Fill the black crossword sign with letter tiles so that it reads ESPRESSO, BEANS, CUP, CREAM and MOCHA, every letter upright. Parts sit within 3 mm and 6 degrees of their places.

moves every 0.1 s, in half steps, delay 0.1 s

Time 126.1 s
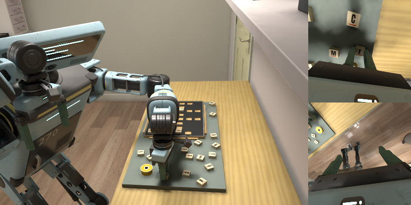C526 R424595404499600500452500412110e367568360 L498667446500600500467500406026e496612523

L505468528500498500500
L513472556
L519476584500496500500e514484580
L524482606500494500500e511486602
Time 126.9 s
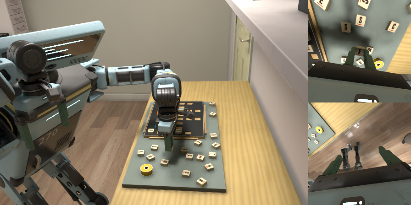C526 R424595404499600500453500412110e367568360 L505658478500600499472499404026e498608554

L527500620502494501500e468498610
L528500623500494500500e460500609
L528500623500494500500e452498603
L528500623503492499500
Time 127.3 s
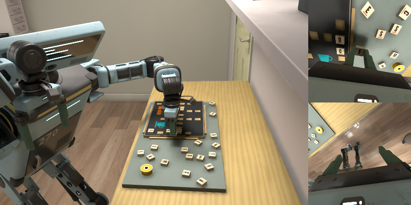C526 R424595404499600500452500412110e367568360 L511658504500600499477499403026e491608579

L529500621503492499500
L527502616502494501500
L526500607500494500500
L521508589
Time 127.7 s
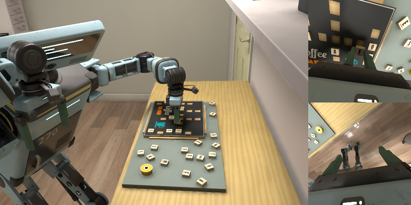C526 R423595404499600500453500412110e367568360 L517658534500600500482500402026e476608601

L516514570501496498500
L513516547
L508516527
L503514512
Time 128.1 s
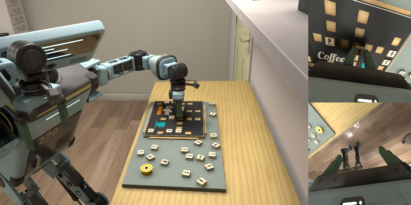C526 R423595404499600500452500412110e367568360 L520661547500600500485500401026e471608606

L501512503
L500510500
hold
L500504500
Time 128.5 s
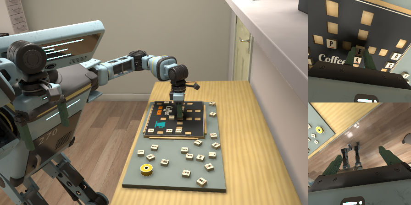C526 R423595404499600500452500412110e367568360 L520663548500600500485500401026e470608607

hold
hold
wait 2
L501504498501498503500
L501508498500498504500
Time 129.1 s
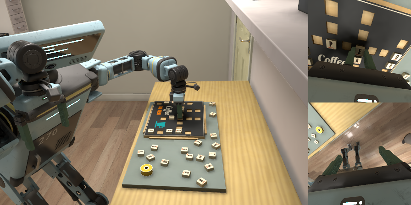C526 R423595404499600500452500412110e367568360 L520664548500600500485500401026e471608607

L501510498
L500510500
L500510500
L500510500500500500510
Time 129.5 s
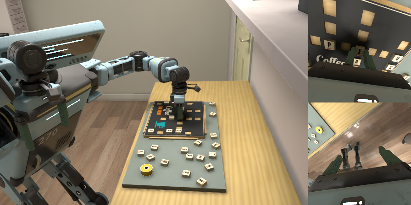C526 R424595404499600500453500412110e367568360 L520666548498600500486500401026e471609606

L500506500500500500507
hold
hold
hold
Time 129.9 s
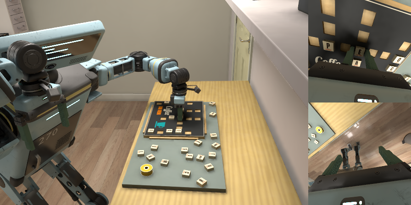C526 R423595404499600500452500412110e367568360 L520667548498600500486500401033e471609606

hold
L500488500
L499476497
L502472486
L504476469500504500503
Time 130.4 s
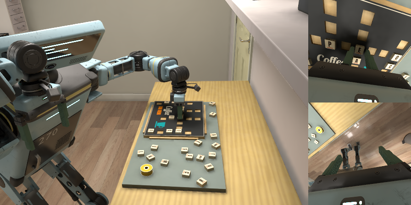C526 R423595404499600500452500412110e367568360 L520663547498600500486500401033e472608606

L510480441500508500500
L515486413500510500500e556494439
L519490389500512500500
L520492376501514498500
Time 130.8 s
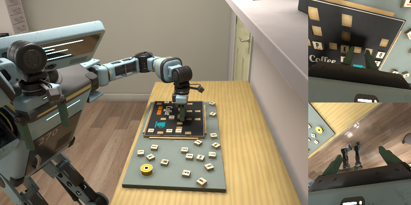C526 R424595404499600500452500412110e367568360 L523660533498600501480500402033e479608598

L520496372499516497500
L520498372498516499500
L522500372500516500500
L522502372500516500500e535498382
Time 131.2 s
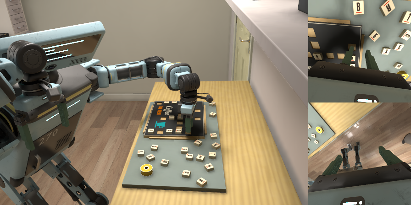C526 R424595404499600500452500412110e367568360 L528659501499600501467500406036e495609570

L519502378499516497500e526496383
L519504389497514497500e517498390
L516512407499512497500e508504405
L514514427499508497500e502506425
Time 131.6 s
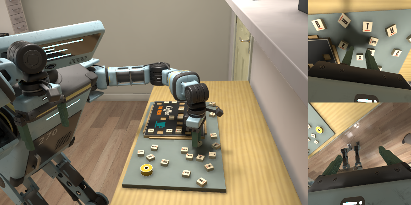C526 R423595404499600500452500412110e367568360 L532660479499600500458500409036e499608551

L510516452498506499500e500506450
L505514472
L503512488
L502508496
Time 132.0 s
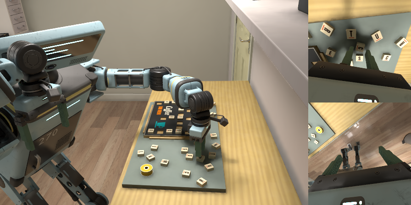C526 R424595404499600500452500412110e367568360 L534663470499600500455500411036e499610538

hold
L500502500
hold
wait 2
L500512500
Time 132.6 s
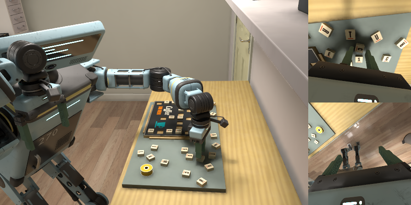C526 R424595404499600500452500412110e367568360 L534664469500600500455500411036e499610538

L499522502500502500500
L499522502
L500516500
L500512500
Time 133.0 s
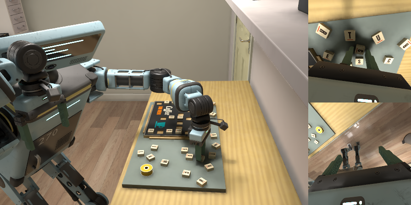C526 R424595404499600500452500412110e367568360 L534667470500600500454500411036e498612538

hold
hold
L500500500500500500464
hold
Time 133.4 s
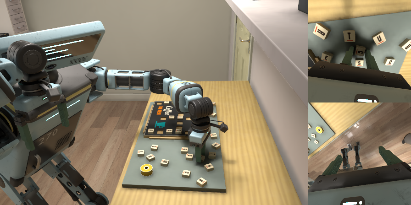C526 R424595404499600500452500412110e367568360 L534669470500600500454500411036e498613538

hold
hold
hold
hold
L500486500
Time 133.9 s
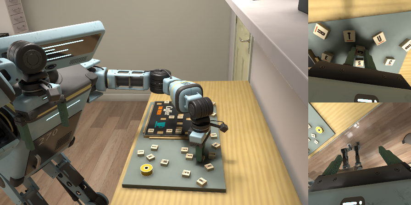C526 R424595404499600500452500412110e367568360 L534669470500600500454500411026e498613538

L499472502500498500500
L501466513500490500500
L503470529500480500500
L506472557500460500500
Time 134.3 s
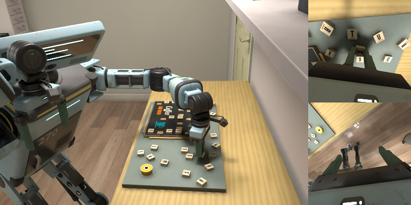C526 R423595404499600500452500412110e367568360 L534663472500600500458500409026e499611539

L510476585501440503500e498486575
L512482605499424502500e494486595
L513488618499414502500
L512494625501410503500
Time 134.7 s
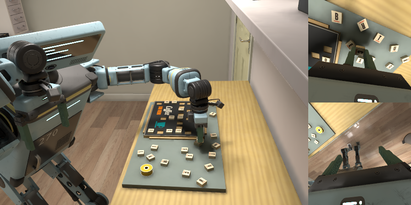C526 R424595404499600500452500412110e367568360 L536659491500600500505500400026e498608555

L514496626501410503500
L513502623501410503500
L514500621500410500500e464494585
L513500617500414500500
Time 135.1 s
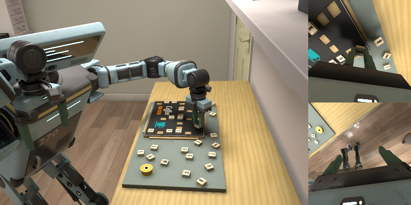C526 R424595404499600500452500412110e367568360 L539658521500600500573500432026e490608581

L513502608499422502500
L511510592501434503500
L509512571502448501500
L505514545500466500500
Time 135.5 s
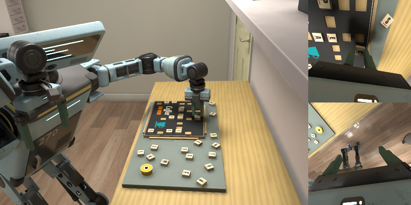C526 R423595404499600500452500412110e367568360 L540659540499600500596501472026e485608591

L503516528500480500500
L501516513
L501514503500498500500
L501510498
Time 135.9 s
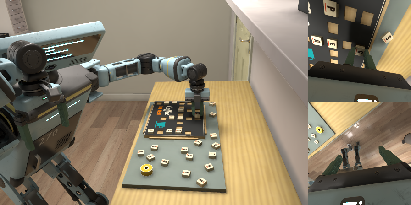C526 R424595404499600500452500412110e367568360 L541662545500600500599500485026e482609594

L501506498
L500504500
hold
hold
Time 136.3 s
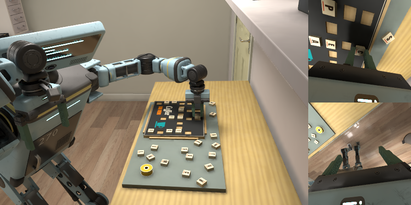C526 R424595404499600500452500412110e367568360 L541664545500600500599500485026e482610594

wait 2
L499504497502498496500
L499506497502498494500
L498508499
L499508502
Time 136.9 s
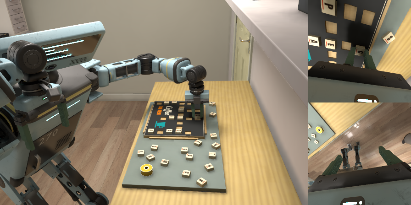C526 R424595404499600500452500412110e367568360 L541664545502600501599498486026e482610595

L500510500
L500510500500500500510
L500506500500500500507
L500502500
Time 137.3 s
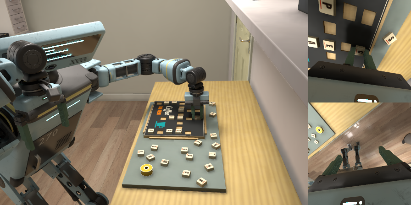C526 R424595404499600500452500412110e367568360 L541667545502600501599498486036e482610595

hold
hold
hold
L500486500
L499474497
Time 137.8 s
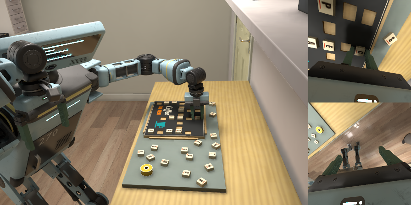C526 R424595404499600500452500412110e367568360 L541667545502600501599498486033e481610595

L497472486500502500500
L496478468500506500503e514488482
L494482439500512500500
L492484412500516500500
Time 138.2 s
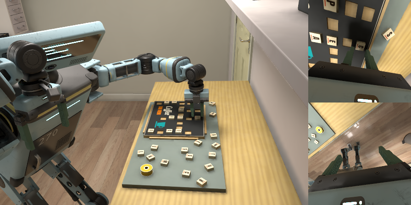C526 R423595404499600500452500412110e367568360 L540661540502600501598498483036e484608591

L487490388502520501500
L486494374502524501500
L486498370499526502500e540498411
L484500369499524502500e537494403
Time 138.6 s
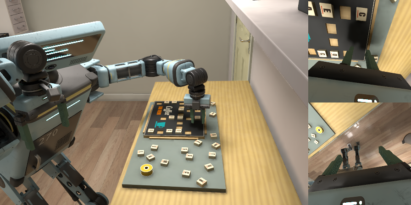C526 R424595404499600500452500412110e367568360 L538659519502600501595498469036e491609579

L484500369500524500500e531496398
L485500367500524500500e523502390
L487498368497524501500e516500387
L486502370499524502500e507500381
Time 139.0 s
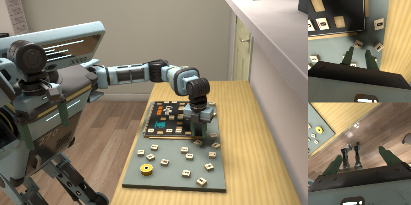C526 R424595404499600500453500412110e367568360 L535659490501600501588499452036e498608557

L486502370500526500500e498498377
L487500368498526499500e488498371
L487502377498522499500e476498377
L488504386498520499500e467496379
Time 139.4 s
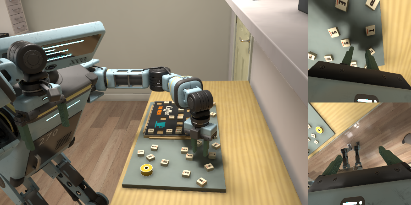C526 R424595404499600500452500412110e367568360 L532659458500600501576501435036e496608523

L491510405498518499500
L493514425500514500500
L497516451501510498500
L498516469499506497500
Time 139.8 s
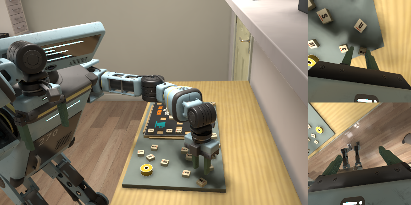C526 R424595404499600500452500412110e367568360 L530661439499600500567501426036e487608502

L501512487
L502506496
L502504501500500500500
hold
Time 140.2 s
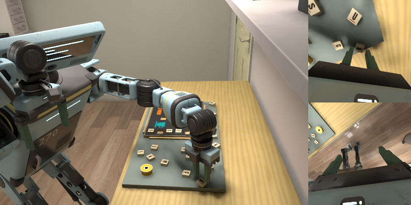C526 R424595404499600500453500412110e367568360 L530663436500600500566500425036e486609500

L500502500
hold
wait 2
L500510500
L500518500
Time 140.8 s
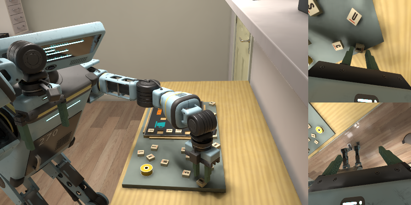C526 R424595404499600500452500412110e367568360 L530664436500600500566500425036e486609499

L498522499
L498518499
L500510500
L502504501
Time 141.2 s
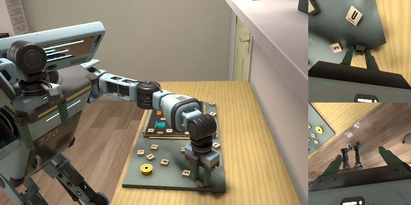C526 R424595404499600500452500412110e367568360 L530668436500600500566500425036e486611499

hold
hold
L500500500500500500464
hold
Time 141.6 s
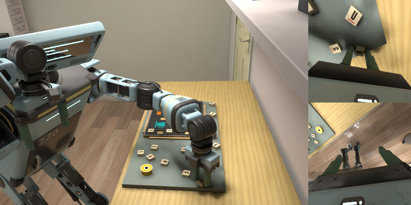C526 R424595404499600500452500412110e367568360 L530669436500600500566500425036e486612499

hold
hold
hold
hold
L500486500
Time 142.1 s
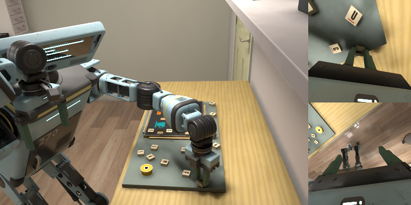C526 R424595404499600500452500412110e367568360 L530669436500600500566500425026e486612499

L499472502500502500500
L499466513500508500500
L497468532500518500500
L496472559500534500500
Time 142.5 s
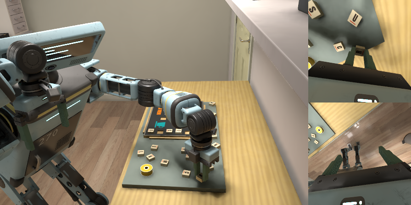C526 R423595404499600500452500412110e367568360 L530663438500600500563500422026e487610501

L494476585500548500500e546488611
L493484608500560500500e542490631
L490490624500570500500e533498638
L491496633502574501500e519502639
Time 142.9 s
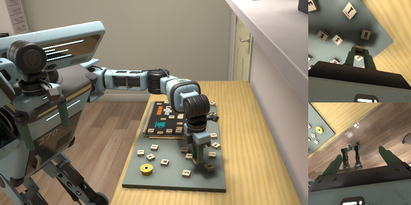C526 R424595404499600500453500412110e367568360 L528658458501600500529499404026e497607524

L491498633502576501500e506500633
L491502633502576501500e494502630
L491500633502576501500e483504626
L491500633502576501500e473502623
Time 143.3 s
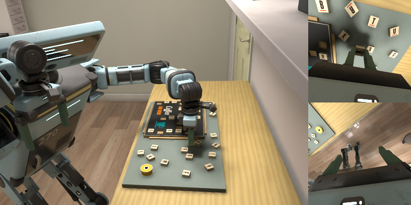C526 R424595404499600500452500412110e367568360 L526658490501600500466500406026e497608561

L492500631500576500500e465498618
L494502632500576500500e457500612
L494498632501576498500e448498606
L492500631503576499500e439498602
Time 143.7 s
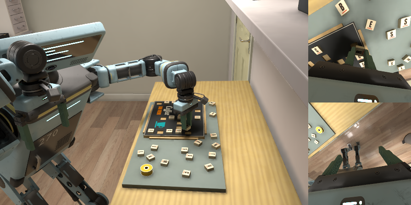C526 R424595404499600500452500412110e367568360 L524658515500600499425500434026e491608580

L492500631503576499500e434498594
L494500626501572498500e432496584
L494504615501566498500
L496506596503558499500
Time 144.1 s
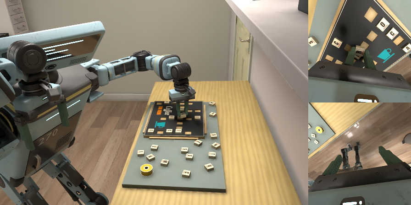C526 R423595404499600500452500412110e367568360 L522658543500600500402500482026e476607601

L496512576502546501500
L498516551500530500500
L499516532501518498500
L500516515503510499500
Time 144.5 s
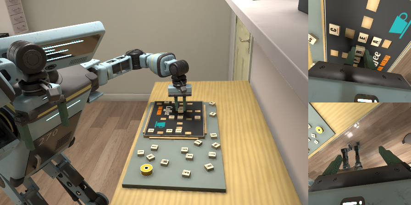C526 R423595404499600500452500412110e367568360 L521661558500600500401500513026e465607611

L500514504
L501510498
L501506498
L500504500
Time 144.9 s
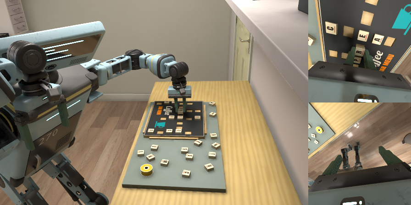C526 R424595404499600500452500412110e367568360 L521663558500600501401500515026e465608611

hold
L500502500
hold
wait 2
L500502500501500503500
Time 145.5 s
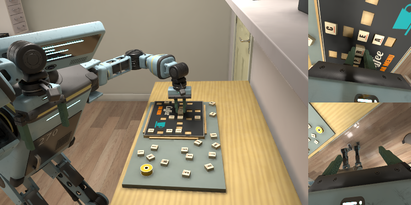C526 R424595404499600500452500412110e367568360 L521664558500600501401500515026e465608611

L500506500502500505500
L500508500502500505500
L500508500
L500510500
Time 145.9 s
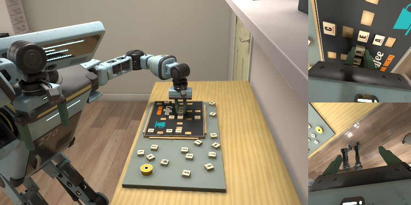C526 R424595404499600500452500412110e367568360 L521665558497600502401497515026e467608610

L500510500500500500510
L500506500500500500507
hold
hold
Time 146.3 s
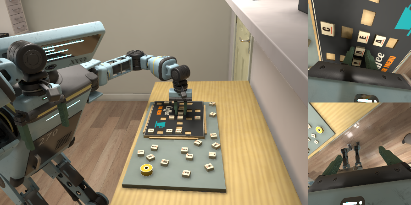C526 R424595404499600500452500412110e367568360 L521667558497600502401497515033e467608610

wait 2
L500486500
L501474498
L499472487
L499478471500502500503
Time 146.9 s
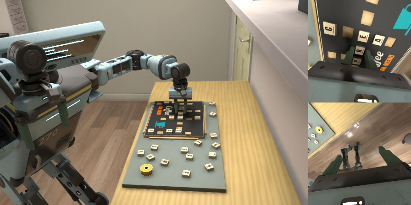C526 R424595404499600500452500412110e367568360 L521664558497600502401497515033e467608610

L500482444
L502486418498504499500
L502490399e556498446
L500494387498504499500e562494431
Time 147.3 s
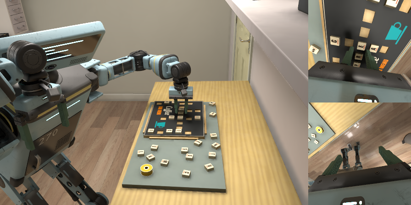C526 R423595404499600500452500412110e367568360 L522660547498600501401497516036e473608604

L501496381498506499500
L502500379498506499500
L502502383500504500500
L501502381500506500500
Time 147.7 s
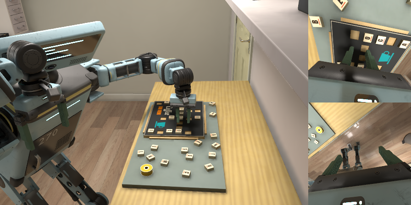C526 R424595404499600500452500412110e367568360 L523659518498600501402498520036e489608583

L501500381498506499500
L500500383499504497500e534496399
L501502385499504497500e527494401
L503504397498504499500
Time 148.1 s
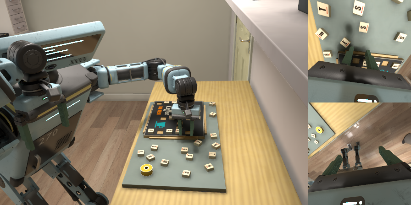C526 R424595404499600500452500412110e367568360 L523659495499600501403499524036e496609567

L502508414498504499500
L501510431499504497500
L500516454
L500516474
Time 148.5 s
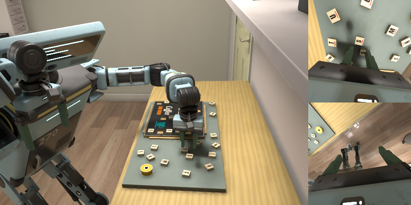C526 R424595404499600500452500412110e367568360 L523661476500600501404500527036e499609549

L500512489
L502508496
L500504500
hold
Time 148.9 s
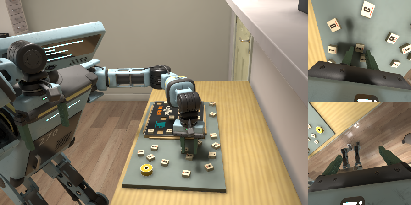C526 R424595404499600500453500412110e367568360 L524663472500600501404500527036e499611545

hold
hold
L500514500
L500526500500502500500
